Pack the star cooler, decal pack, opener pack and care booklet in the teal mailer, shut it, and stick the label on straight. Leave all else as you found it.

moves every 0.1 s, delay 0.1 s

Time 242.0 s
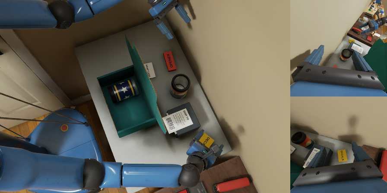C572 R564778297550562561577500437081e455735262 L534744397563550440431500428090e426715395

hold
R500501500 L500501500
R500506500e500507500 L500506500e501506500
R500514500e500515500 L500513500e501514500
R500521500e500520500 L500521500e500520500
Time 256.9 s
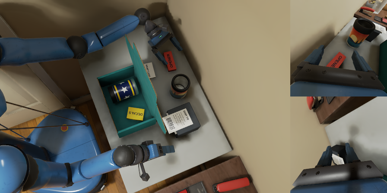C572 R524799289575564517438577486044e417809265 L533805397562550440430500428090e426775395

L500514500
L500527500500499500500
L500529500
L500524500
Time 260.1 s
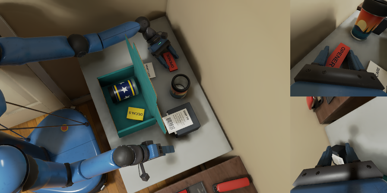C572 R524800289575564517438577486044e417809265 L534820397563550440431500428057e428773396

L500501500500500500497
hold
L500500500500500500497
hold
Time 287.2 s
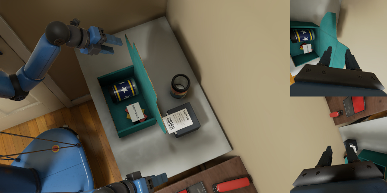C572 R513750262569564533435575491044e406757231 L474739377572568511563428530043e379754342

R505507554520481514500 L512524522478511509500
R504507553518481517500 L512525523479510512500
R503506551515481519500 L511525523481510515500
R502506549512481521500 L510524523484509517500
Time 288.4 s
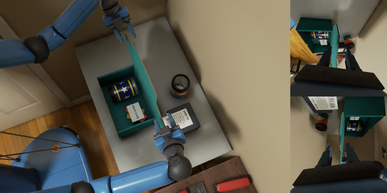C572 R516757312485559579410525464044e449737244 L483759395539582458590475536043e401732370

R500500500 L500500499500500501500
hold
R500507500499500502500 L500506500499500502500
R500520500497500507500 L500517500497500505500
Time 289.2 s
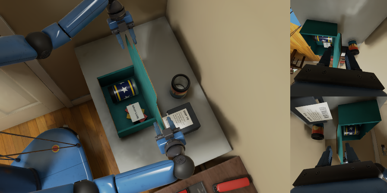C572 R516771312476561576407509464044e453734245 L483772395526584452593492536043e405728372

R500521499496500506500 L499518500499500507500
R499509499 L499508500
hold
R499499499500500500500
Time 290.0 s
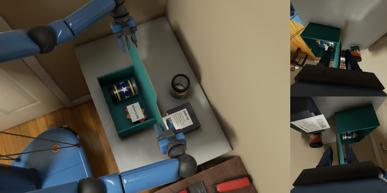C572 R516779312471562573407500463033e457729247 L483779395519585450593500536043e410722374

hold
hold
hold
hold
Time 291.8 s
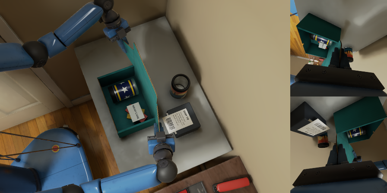C572 R512778311495562578400500494007e440744242 L480778392533585459577500563006e400735367

R491499501500519500500 L493500494500481500500
R491500501500519500500 L494499493500481500500
R490500502500518500500 L495499492500482500500
R490499502500518500500 L495499492500482500500
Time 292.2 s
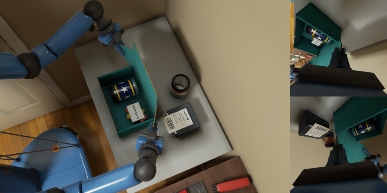C572 R508778311517562577403500522007e425752240 L477778390544585470556500583006e391744359

R491499503500518500500 L496500492500482500500
R491500504500518500500 L496500491500482500500
R491500505500518500500 L497500491500482500500
R491499505500518500500 L497500491500482500500
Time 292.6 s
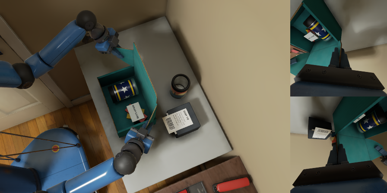C572 R504778313538562569413500549007e412756238 L475778386550585483531500595006e384750352

R492499506500517500500 L498499491500482500500
R492500506500517500500 L499500491500482500500
R493500507500518500500 L500500491500482500500
R493500508500518500500 L500500490500482500500
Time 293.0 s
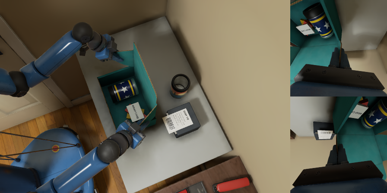C572 R500778315556562555430500571007e405757237 L475778382553585498504500600006e379753345

R494499508500517500500 L501500490500482500500
R494499508500517500500 L501500491500482500500
R495500509501517499500 L501500491500482499500
R494502508502516497500 L500501491501484496500
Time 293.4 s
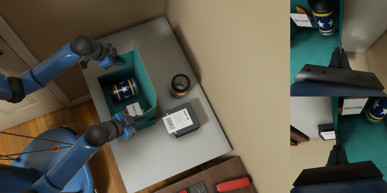C572 R498778318569562538452500588007e403757239 L475778378551585513475500597006e376755340

R492504505503514494500 L498503491502486493500
R491507501505509489500 L495507492504491489500
R490509498506503485500 L492509494506497485500
R490511496506500483500 L490511495507500483500
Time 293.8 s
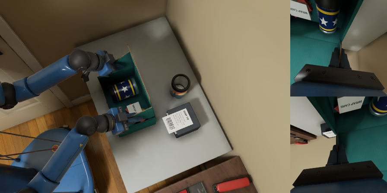C572 R495781320583549528469499595007e401757240 L474781375559576527458501591006e369757334

R491512496506499483500 L490512496507501483500
R493513496506498483500 L491513497507502484500
R494513497506498484500 L492513498507503484500
R495512498504498487500 L494511499507502487500
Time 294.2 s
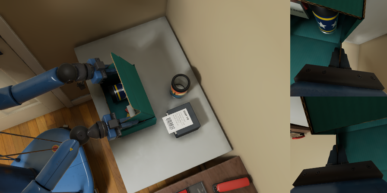C572 R491786318592523533467499594007e395758233 L470786374577556532460502592006e352759328

R496509499503498491500 L495508499505501491500
R497505499501499495500 L497504499503501495500
L499501499501501499500
R500501500
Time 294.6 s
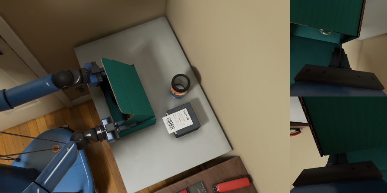C572 R490789318593509535465499593007e395758232 L468789373583543534461501592006e344758325

hold
L501500499500501501540
hold
hold
hold
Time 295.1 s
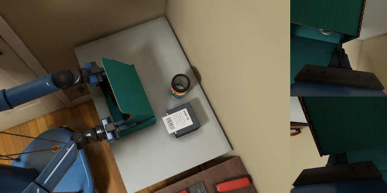C572 R490789318593510535465499594007e395758232 L468789373583544534462501592016e344758325

L500500501500500500500
hold
L498499500
L487493495
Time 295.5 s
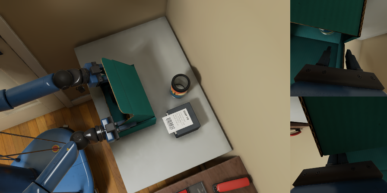C572 R490789318593510535465499593007e395758232 L468789373583544534462501592046e345758325

L475485490
L470475489502504503500
L473466491505508506500
L484458497509513509500
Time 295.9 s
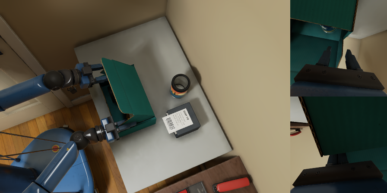C572 R490789318593510535464499593007e395758232 L459782370583545532464499593046e336757322

L495452501512518511500
L500448503513521512500
L500448504513522512500
L501448504513524511500
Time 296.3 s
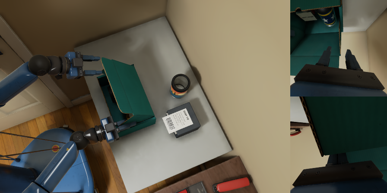C572 R490789318593510536464499593007e395758232 L455762369582553520489480597046e340757322

L504449504513526509500
L511452504513530507500
L519457503512533506500
L529471499509535504500
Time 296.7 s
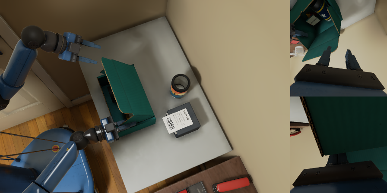C572 R490789318593510536464499593007e395758232 L456740370578562500530462588046e363758336

L536489494506536503500
L537509486506535503500
L534522479507531503500
L527525475505522505500
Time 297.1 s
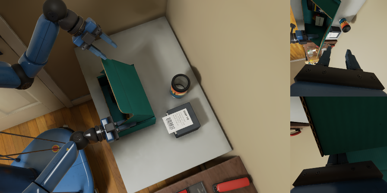C572 R490789318593510535464499593007e395758232 L471735367566568468572456554046e385749352

L520522474501513507500
L514517474499506508500
L509512477498502508500
L505506487498500505500
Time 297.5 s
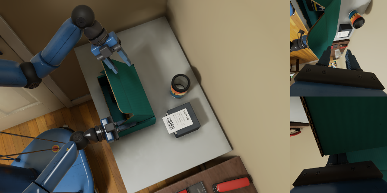C572 R490789318593510536464499593007e395758232 L480744356550575456586463534046e393746351

L502503496
hold
hold
L489507497
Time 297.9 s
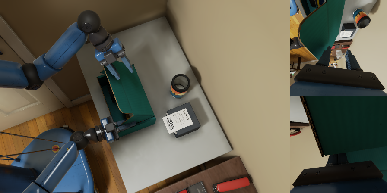C572 R490789318593510536464499593007e395758232 L482746352546576455588467534046e395745349

L479515493
L478522492
L483527493
L491533496
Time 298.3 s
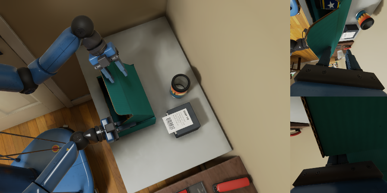C572 R490789318593510536464500593007e395758232 L475751350547576455588466535046e388750346

L499536499500500501489
L507533502
L512530504500500503500
L515523505499500504500
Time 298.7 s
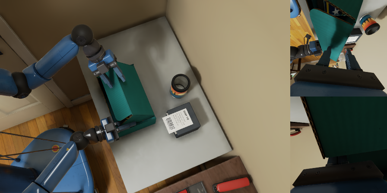C572 R490789318593510536464500593007e395758232 L474764350546576455588467535041e382752343

R500499500500500501533 L513518505498500506500
L509512504
R500500500501500500500
L501504500500499501500
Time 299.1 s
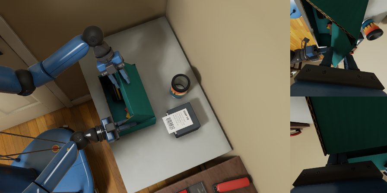C572 R490789318593511535464500593007e395758232 L479770351541578453590473535035e387750345

hold
L501502500
hold
hold
hold
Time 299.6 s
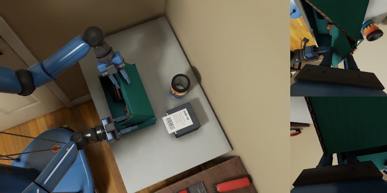C572 R490789318593510535464499593040e395758232 L479770351541578453590474535036e387750345

hold
R498500499
R485499494499500503500
R470498487498500506500
R462496479499500510500 L501502500500500500500
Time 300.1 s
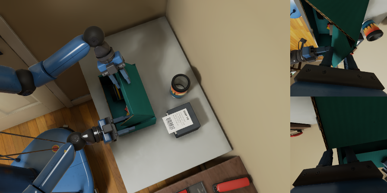C572 R485788316593514535465499593040e393759230 L479770351541578453590474535035e387750345

R464493471502501513492 L500502500500500499500
R479488463510503517500 L496506498502500494500
R496483460518506521500 L492511496504500489500
R516477466526511522500 L488515495506500486500
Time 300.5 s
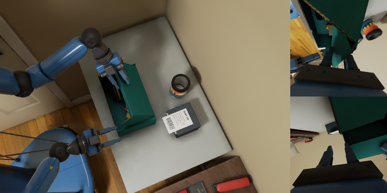C572 R473784302588531535469482593032e385757213 L478772351546576455588467535035e384751344

R531474473532516521500 L487517495507500484500
R540473479533518520500 L488519495507500483500
R543474481532519519500 L489520495506500482500
R543475480530520519500 L491521495506500483500
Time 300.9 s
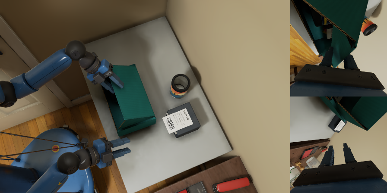C572 R487773290584542533502436577032e379757215 L472778349564567462577443530036e368757336

R541477477528520520500 L492520496507500484500
R538480472525519521500 L494518497506500486500
R535482469521517520500 L496514498505500489500
R529485472515515517500 L498509499503500494500
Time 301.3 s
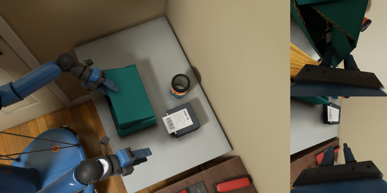C572 R504763279578555528543419539032e390759227 L469786348578553467561425524036e354759329

R521490478510511514500 L499504499
R511495488505506508500
hold
hold
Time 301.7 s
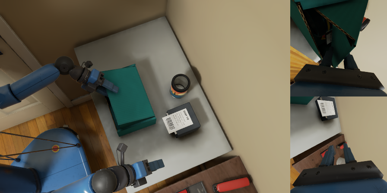C572 R512760271572564526561423522032e402758232 L468787347580551469558422523036e351759328

hold
R500500500
hold
R501501500
hold
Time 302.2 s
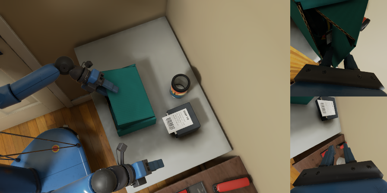C572 R511760271572564526560423522032e402758232 L468787347580551469559422523036e351759328

hold
R500500500
hold
hold
L500500499499500500515
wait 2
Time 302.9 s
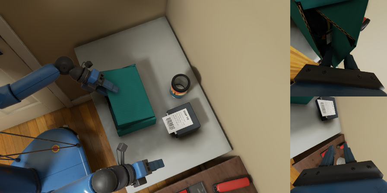C572 R512760271572564526560423522032e402758232 L468787347580551468558422523036e351759328

hold
hold
hold
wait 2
L501500501
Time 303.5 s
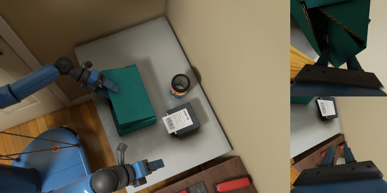C572 R512760271572564526560423522032e402758232 L468787347580551468559422523051e351759328

hold
L497500500500501501500
L490500498499502503500
L487500497497502507500
L491499498495502512500
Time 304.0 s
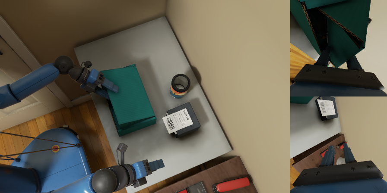C572 R512760271572564526560423522032e402758232 L466787347579552466560424523052e350759327

L496498499494501515500
L497498499494500517500
L497499499494500518500
L497499499494500517500
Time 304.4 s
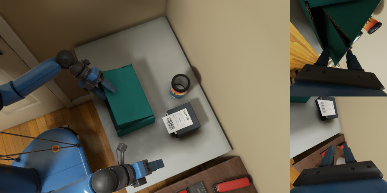C572 R512760271572564526560423522032e402758232 L463787346566564461575440528052e356759330

L496500499494500517500
L496501499494500517500
L496502499494500517500
L496504498494500517500
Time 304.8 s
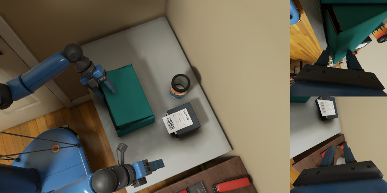C572 R512760271572564526560423522032e402758232 L462786346548575454587464532051e365758335

L496507498494500517500
L496509498494500517500
L496510498494500516500
L497511499495500513500
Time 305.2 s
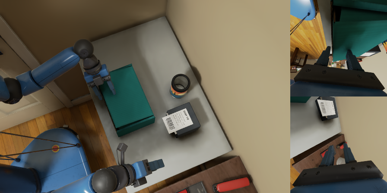C572 R512760271572564526560423522032e402758232 L460789345528580447593490535051e374755340

L498512499497501510500
L498513499498501507500
L498510499499500504500
L499505499
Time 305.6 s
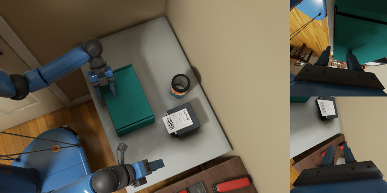C572 R512760271572564526560423522032e402758232 L459794345515581443594507534051e380753342

L499503500500500501500
hold
hold
L500489499500499501500
